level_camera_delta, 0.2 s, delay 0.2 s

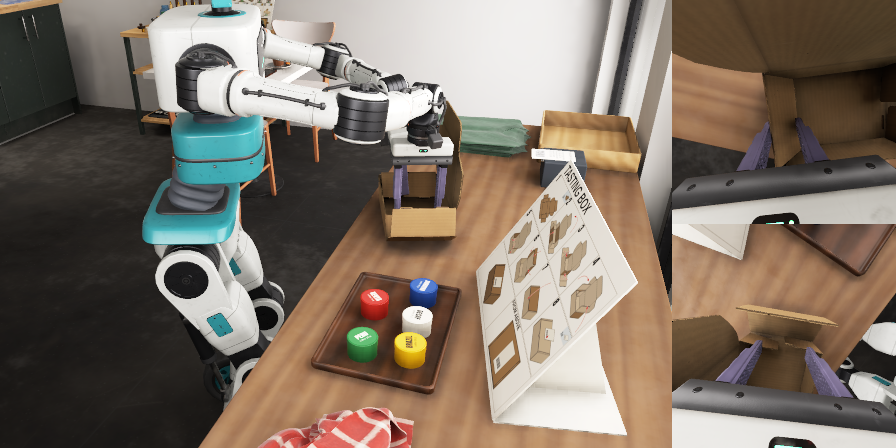R 178 607 1220, -1 100 0, -100 -1 -3, 80. L 166 640 1425, 13 99 -1, 3 -1 -100, 42. Base. Camera 685, -1 47 88, 100 1 0

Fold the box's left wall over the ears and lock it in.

R498510499500500501501 L499511512501500498459 B500500500
